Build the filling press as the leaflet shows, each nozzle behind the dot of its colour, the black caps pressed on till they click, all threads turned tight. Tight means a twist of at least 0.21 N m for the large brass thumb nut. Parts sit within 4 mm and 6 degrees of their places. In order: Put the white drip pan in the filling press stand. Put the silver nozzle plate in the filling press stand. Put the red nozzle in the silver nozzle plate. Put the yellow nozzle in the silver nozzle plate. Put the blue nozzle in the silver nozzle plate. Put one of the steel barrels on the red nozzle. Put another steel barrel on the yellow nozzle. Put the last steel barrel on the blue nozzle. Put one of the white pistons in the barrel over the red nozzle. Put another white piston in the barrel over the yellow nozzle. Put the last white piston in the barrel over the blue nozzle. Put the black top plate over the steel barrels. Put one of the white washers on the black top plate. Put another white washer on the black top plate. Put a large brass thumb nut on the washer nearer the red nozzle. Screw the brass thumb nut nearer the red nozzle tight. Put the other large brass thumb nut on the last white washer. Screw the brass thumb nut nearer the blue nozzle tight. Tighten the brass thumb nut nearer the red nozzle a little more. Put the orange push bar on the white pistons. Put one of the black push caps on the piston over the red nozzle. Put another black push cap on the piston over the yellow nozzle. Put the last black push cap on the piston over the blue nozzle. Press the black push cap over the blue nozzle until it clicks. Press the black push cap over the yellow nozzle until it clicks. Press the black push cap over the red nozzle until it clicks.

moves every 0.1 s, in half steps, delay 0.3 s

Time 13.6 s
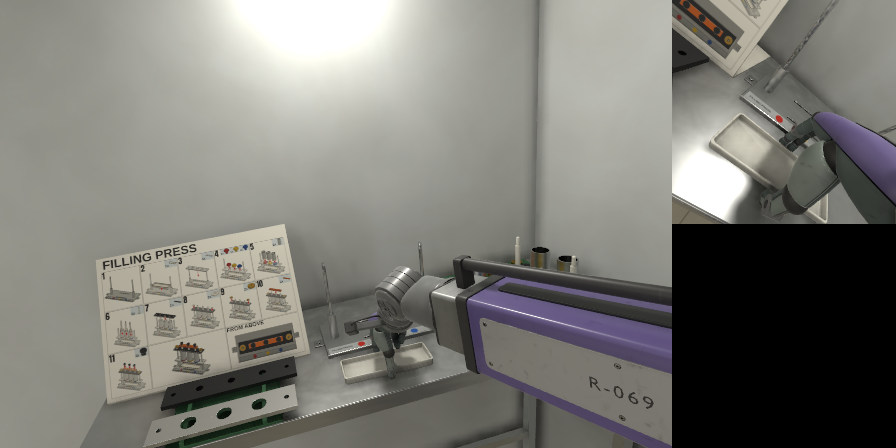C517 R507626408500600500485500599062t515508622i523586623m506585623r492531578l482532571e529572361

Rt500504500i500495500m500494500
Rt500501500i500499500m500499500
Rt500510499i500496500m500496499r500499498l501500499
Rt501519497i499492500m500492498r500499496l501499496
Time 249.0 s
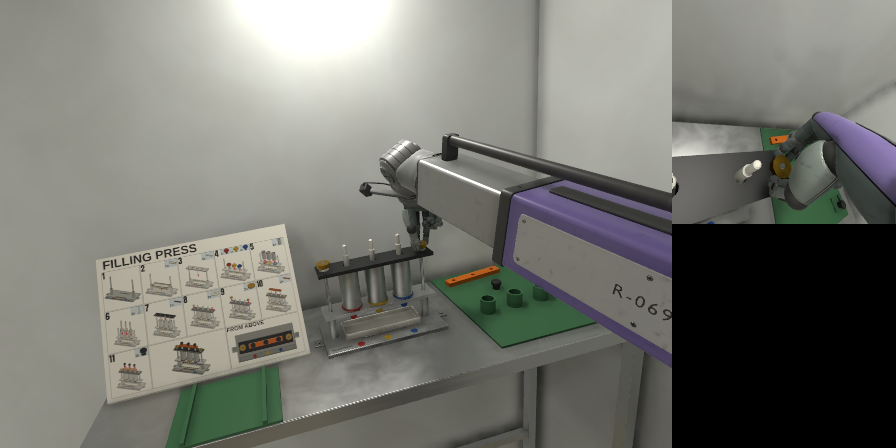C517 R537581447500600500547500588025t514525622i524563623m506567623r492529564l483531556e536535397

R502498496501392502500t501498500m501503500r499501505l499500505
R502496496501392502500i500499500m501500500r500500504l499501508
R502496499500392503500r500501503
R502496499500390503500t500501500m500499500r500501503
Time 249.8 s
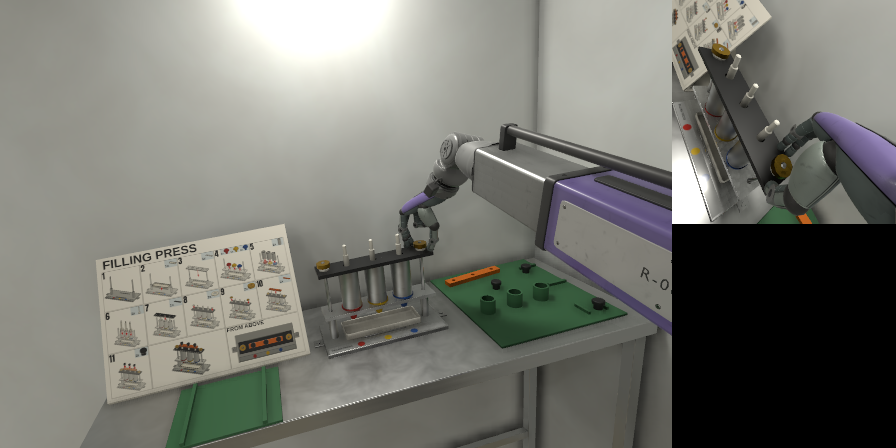C517 R536582446501600500422501563043t515518622i523576623m507576623r491531577l482532569e565535409

hold
R502498499
hold
Rt500503500i500496500m500497500
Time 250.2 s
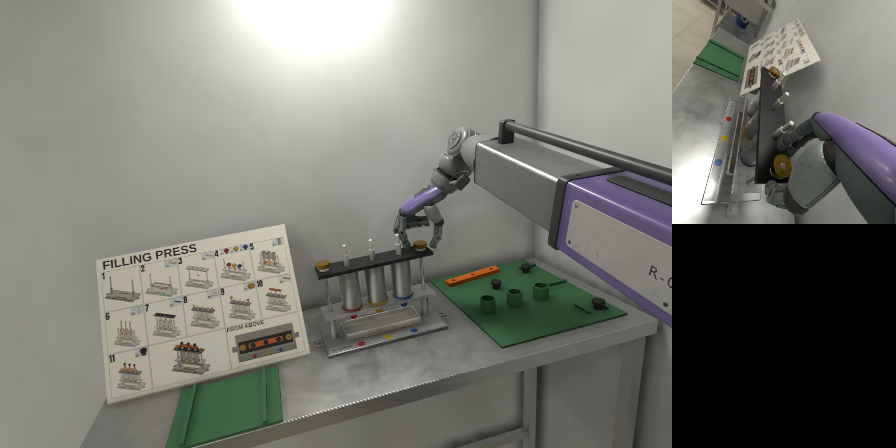C517 R537582446500600500404500529043t515519622i523576623m506576623r492531578l482532570e567535416

Rt500504500i500495500m500495500
Rt500504500i500495500
Rt500504500i500495500m500495500
Rt500504500i500495500m500495500
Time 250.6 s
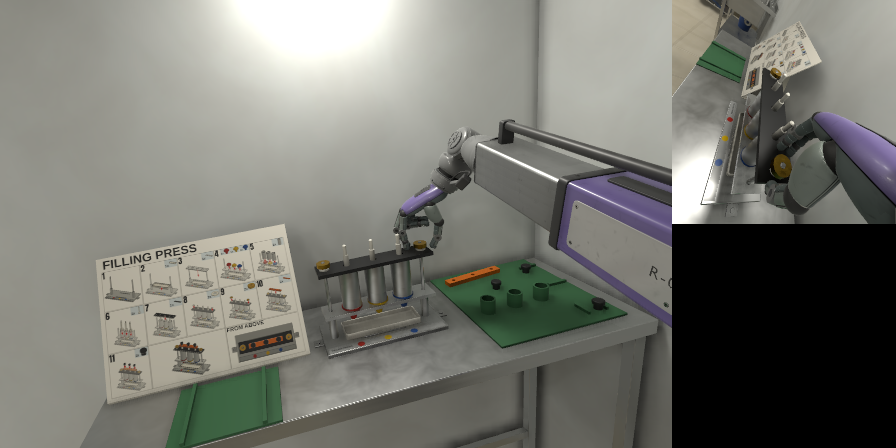C517 R537582446500600500404500528042t515519622i523576623m506576623r492531578l482533570e567535417

Ri500495500m500495500
Rt500504500i500494500m500495500
Rt500504500i500494500m500495500
Rt500499500i500494499m500498500
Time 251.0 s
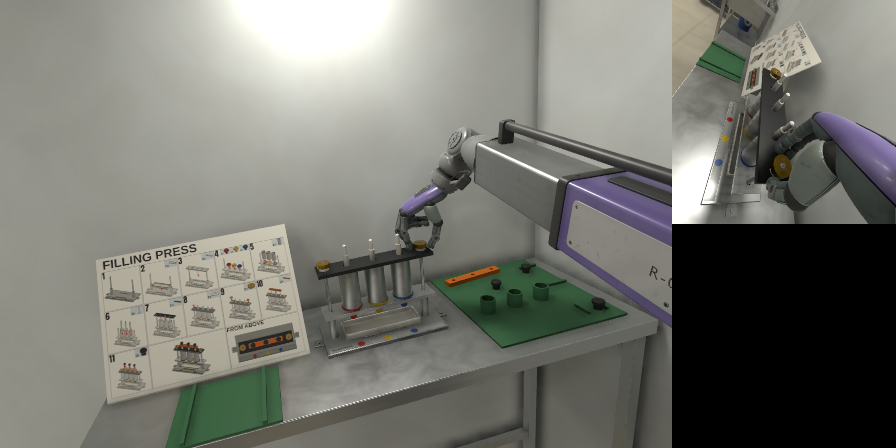C517 R537582446500600500404500528029t515524622i523568623m506568623r492531578l482533570e567535417

Rt501504499i500497499m500497499
Rt502516495i499492498m500492497r500499497l501499498
Rt503528490i498488497m499487495r500499496l502499496
Rt503530488i498485496m499485494
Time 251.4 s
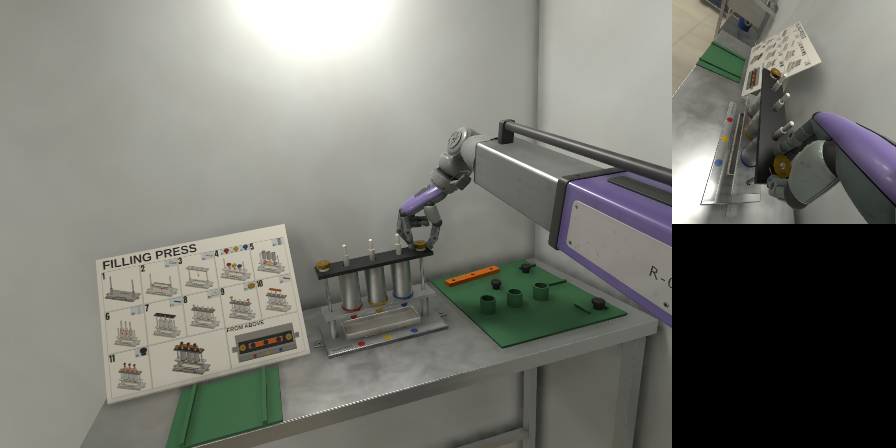C517 R536582446500600500404500528024t515525622i524564623m506566623r492531578l482533570e567535417

Rt501521493i498489498m499489496r500499496l502500496
Rt501519493r500499496l502499496
Rt501522492i498488497m500488495r500499496
R502498499500512500500t501519493i498490498m500490496r500499496l501499496
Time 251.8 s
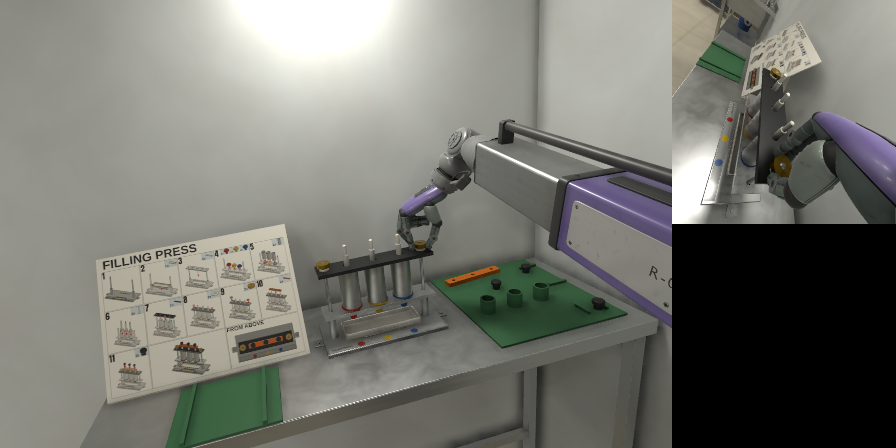C517 R537582446500600500404500528021t516528622i524563623m506564623r492530575l483531567e567535417

R502498499500532500500r500499496l500499496
R502498499500550500500r500499496
R502498499500558500500t502520493r500499496l500500497
R503498500501558502500t504520493i499492498r500499496
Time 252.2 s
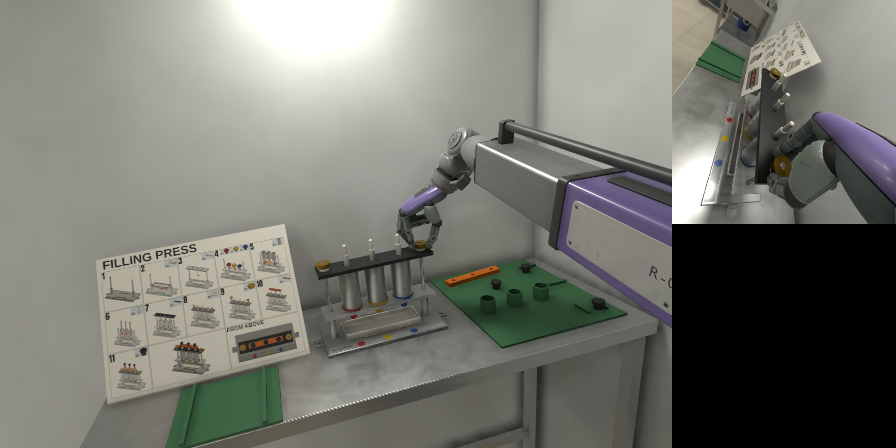C517 R536582446500600500405500530021t516528622i524562623m506564623r492529572l484530563e567535416

R504498502503558500500t506523492i499491498m499487495r500500496
R504496502502548499500t508525490i498490497m499485493l500501499
Rt509528488i498489496m499484492
R504498502500510500500r500500497
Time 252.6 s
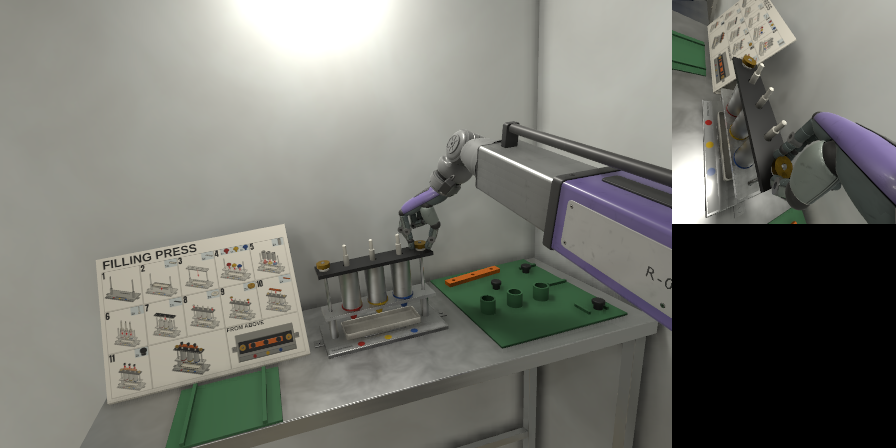C517 R536582446499600500424500565020t511528621i524560622m507565623r492528567l483530558e563536405

hold
Rr500501498
R504496502502504499500
R504496502500522500500
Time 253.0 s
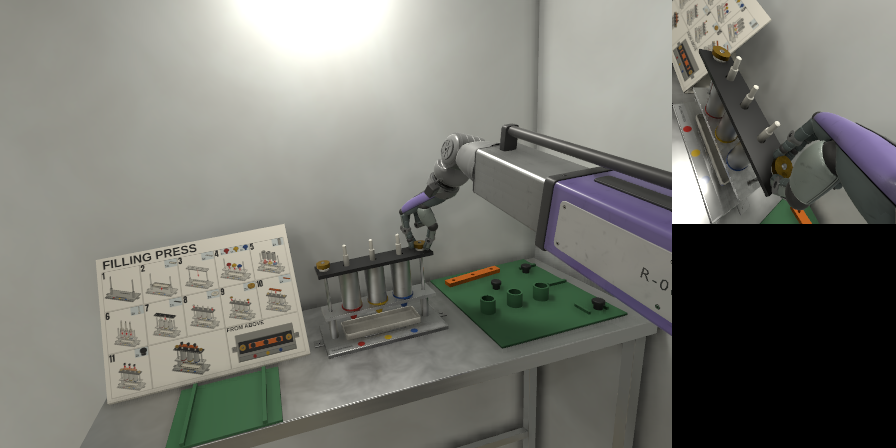C517 R536582446500600500435500576019t512529621i524560622m507565623r492528565l483531557e562536403

R504496502500540500500t509527489m498483493
R504496502500534500500
hold
hold
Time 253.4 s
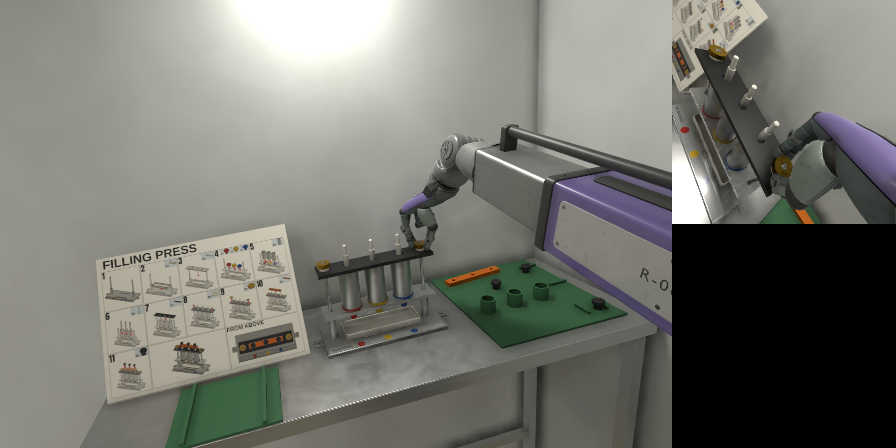C517 R536582446500600500442500582019t512529621i524560622m507565623r492529564l483531557e560536401

Rt510527488
hold
R506496500500518500500
R504496502500548500500
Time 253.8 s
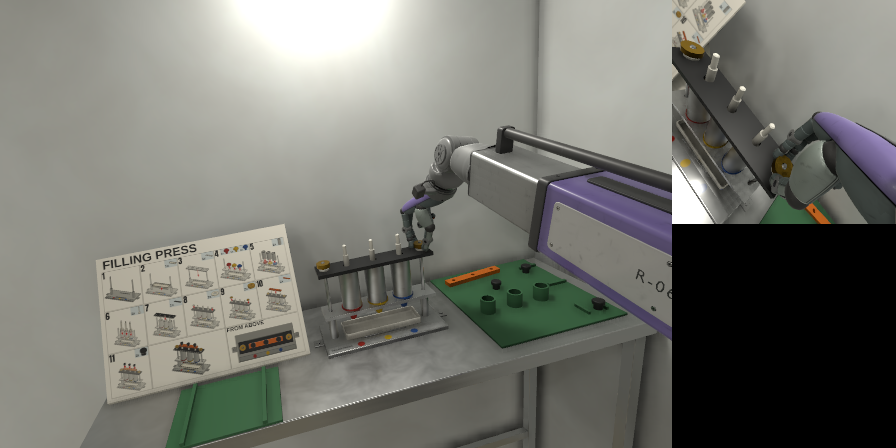C517 R536582446500600500452500588019t513529621i524560622m507565623r492529564l483531557e558536399

R504496502502556499500
R506496500502536499500
hold
hold
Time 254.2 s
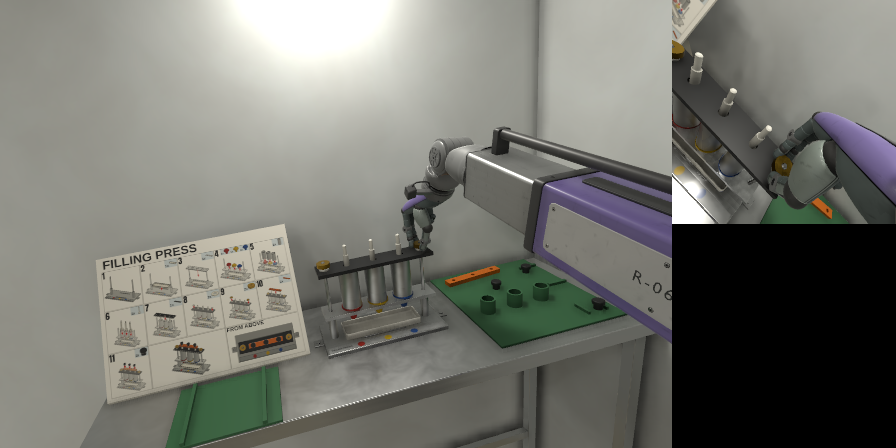C517 R536582446500600500473500596019t516529621i524560622m507565623r492529564l483531557e554536397

hold
R507496502500532500500
R507496502500558500500
R507496502500552500500
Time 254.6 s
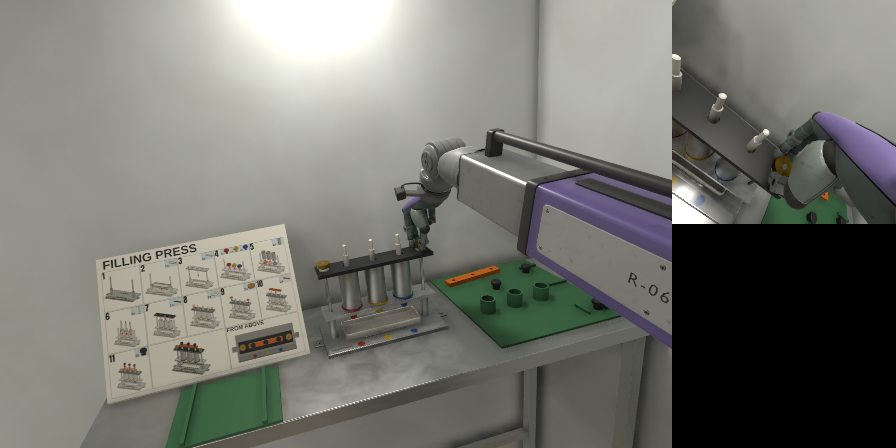C517 R536582446500600500478500597019t516529621i524560622m507566623r492529564l483531557e553536396

hold
Rt508527488i497490497m498482491
hold
hold
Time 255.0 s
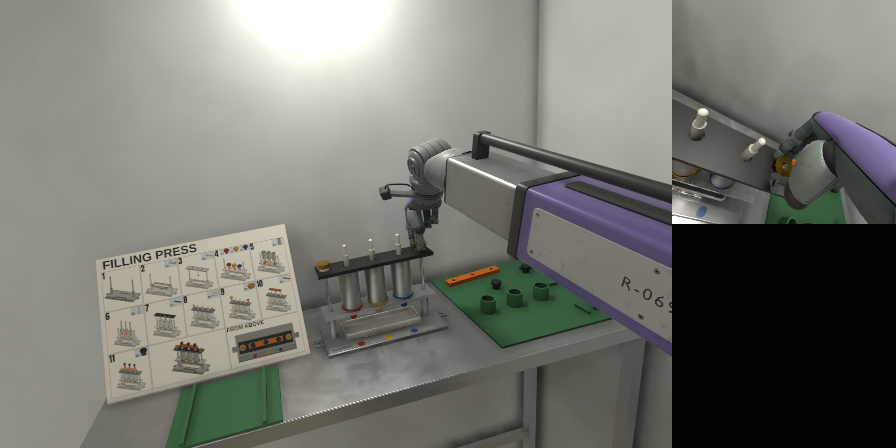C517 R536582447499600501504500600019t514529621i524559622m507566623r492529564l483531557e547536395

R510496499499526498500
R510496499500544500500
R510496499500540500500
hold
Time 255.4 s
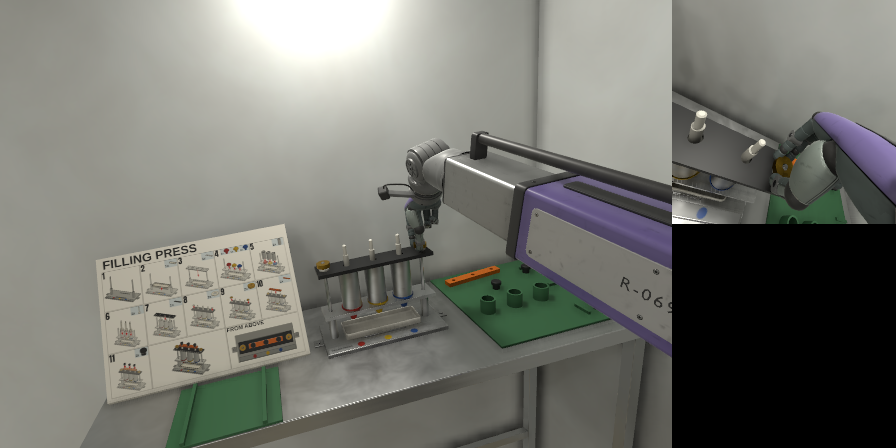C517 R536582447499600500505500600019t514528621i523559622m505566623r492529564l483531557e546536395

hold
hold
R507496499499524498500t511528488m501483493
R507496499499542498500
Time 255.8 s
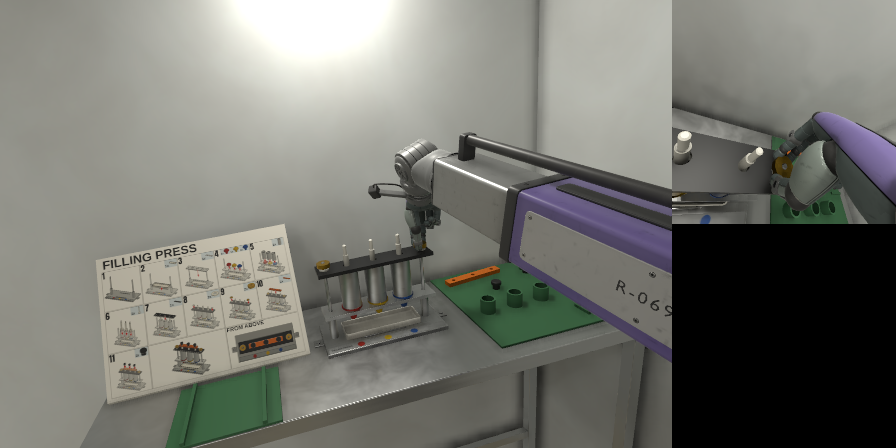C517 R536582447499600501525500597019t512528621i524560622m504565622r492529564l483531557e542536395

R507496499499538498500
Rt504526489i498489497m501479491
R512496495t500524490
hold
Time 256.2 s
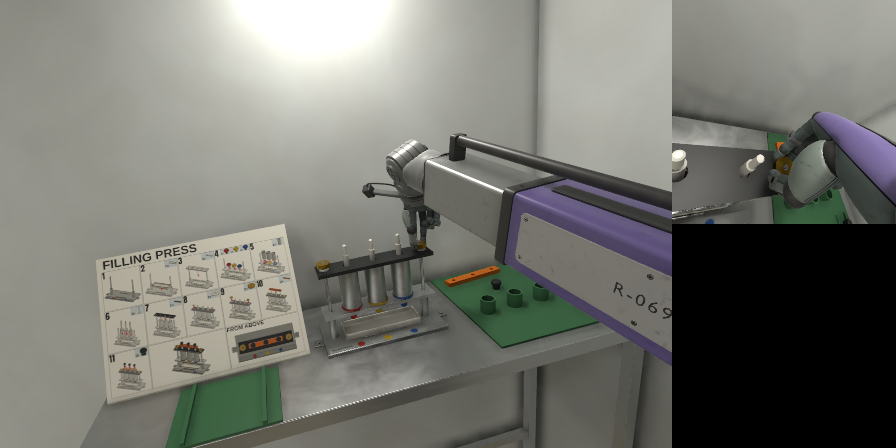C517 R535582447499600501540500592015t520532620i523558622m504566623r492529564l483531557e539536396

hold
R509498495499472498500t499513496i498496499m499489496
R509498495499448498500t500501500i500501500m499500500r500500501
R509498495500454500500t500500499m500501500r499500500
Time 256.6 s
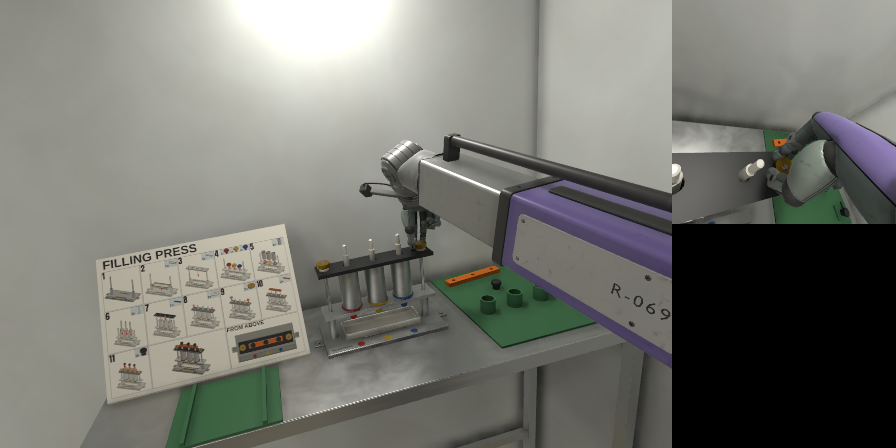C517 R536582447499600501544500590015t521531621i524557622m507566623r492529564l483531557e537535397

Rt498499500i500501500m500501500r500500499
Rt497499500m500501500r500500499
Rt497499500i499500500m500502500
Rt497496500i499504501m500505500r500500501
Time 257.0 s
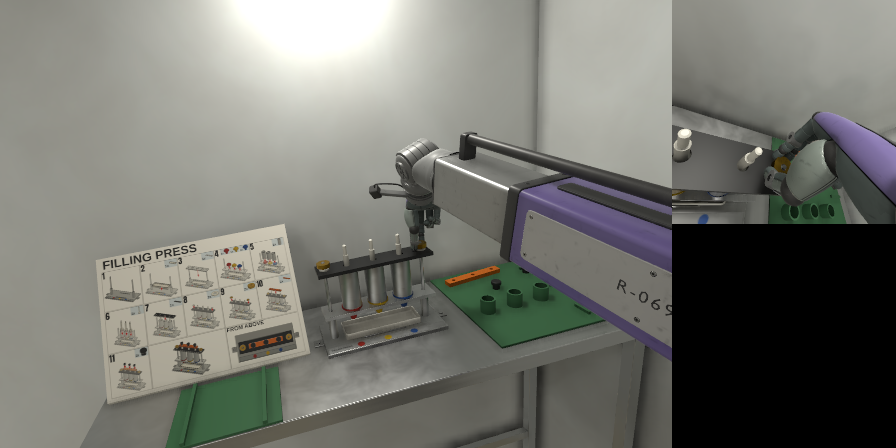C517 R536581447499600501520499598018t524530621i525559622m507567623r492529565l483531557e543536395

Rt494491500i500512500m500508499r500500505l499501504
R505498496t492486501i500517500m500510500r499501510l500500506
Rt491487501i499517499m500506500l500501510
Rt496495500i499507499m500502500r499502508l500501507
Rt500502500i499500499m499499500l500501506
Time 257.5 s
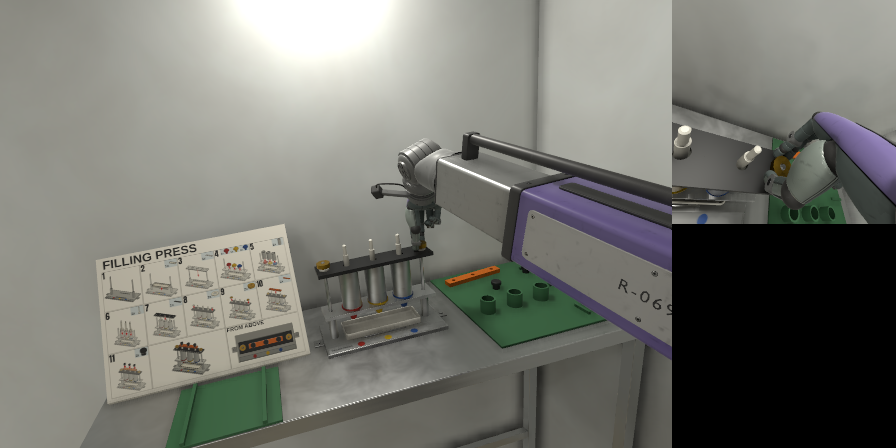C517 R537582447499600501520499598032t519524621i524567624m507573623r492529567l482531559e543536395

Rl500500504
Ri500498500r500501501l500500504
R502494499l500500502
R500480497500498500500t500501500l500501502
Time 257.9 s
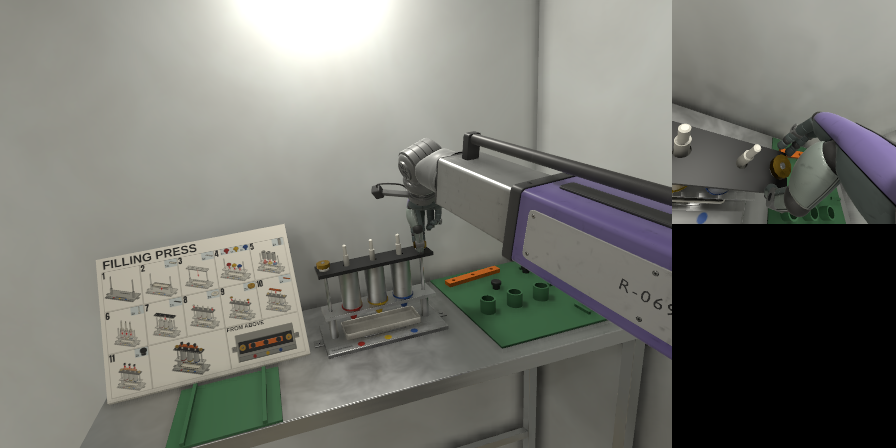C517 R536581447500600500520500598047t514516622i523578623m507577623r491531576l482532567e543536395

R497466497500494500500
R483466493500482500500
R468474491500468500500
R458482489500460500500
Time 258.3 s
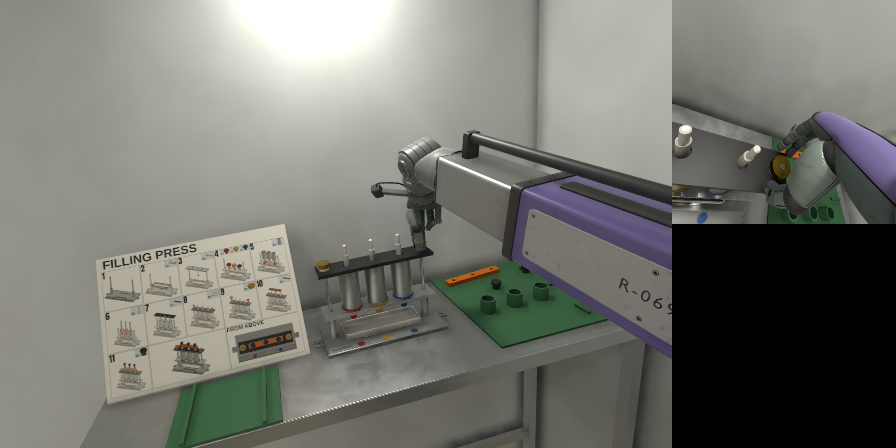C517 R536579447500600500519500598043t515519622i523576623m506576623r491532578l482532570e543533395

R455486488500458500500
R455488488500456500500
R454486490501456502500
R455486488500458503500
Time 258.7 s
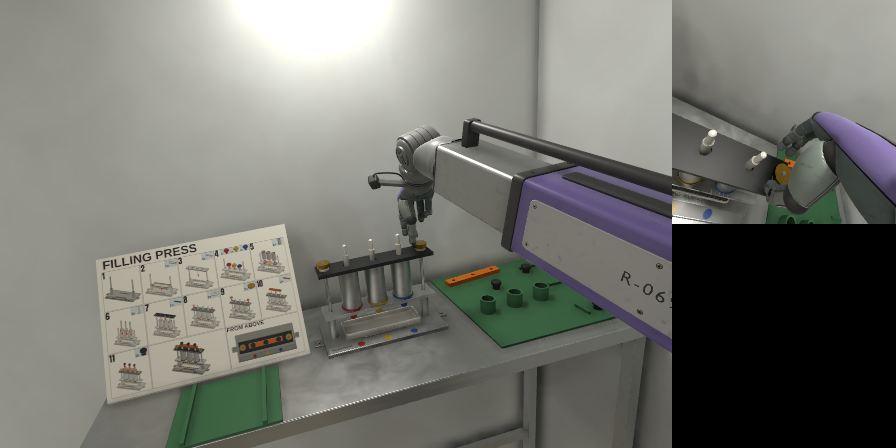C517 R531575445500600500502500600043t515519622i523576623m506576623r491532578l482532570e542530394

R455486488498458501500
R455486488498456501500
R455486488500456500500
R455486488501456502500
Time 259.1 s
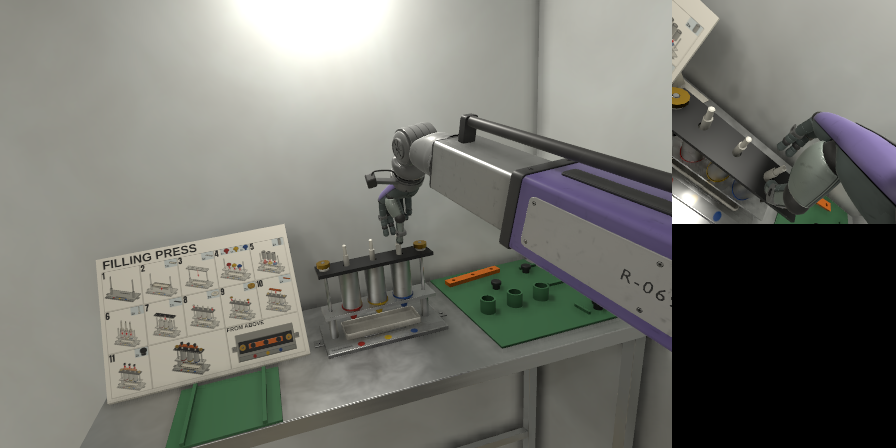C517 R520573443500600500470500595043t515519622i523576623m506576623r491532578l482532570e541528395

R455486488501458502500
R455484488500456503500
R455486488498456501500
R457486490498456501500
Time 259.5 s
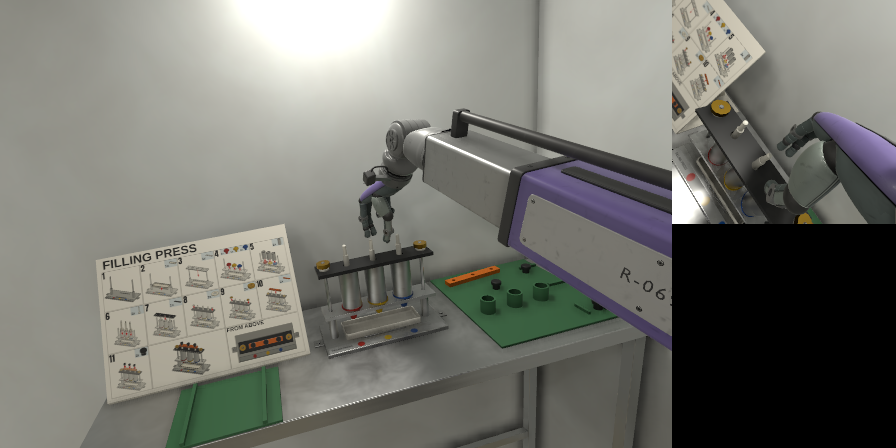C517 R512571442501600500447500585043t515519622i523576623m506576623r491532578l482532570e539526397

R455486488500458500500
R455486488500458500500
R455486488500458500500
R455486488498456501500
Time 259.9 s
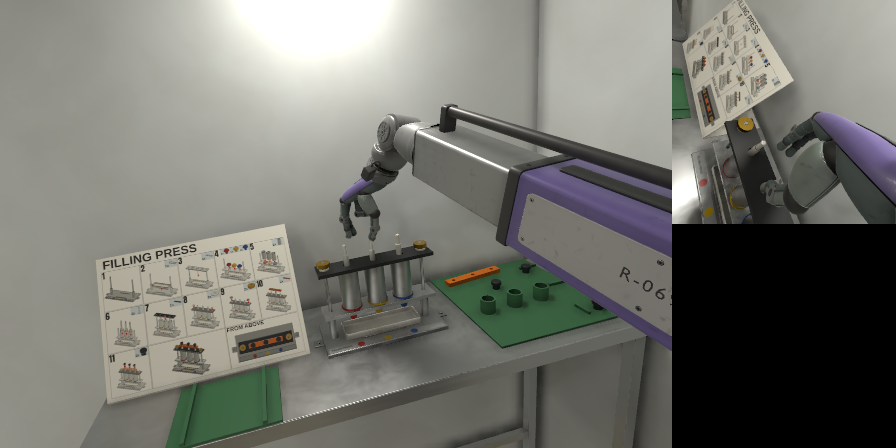C517 R502568440500600500422500563043t515519622i523576623m506576623r491532578l482532570e535524403

R458486489498456501500
R455490488498456501500
R455498488500458500500
R455522488501460502500
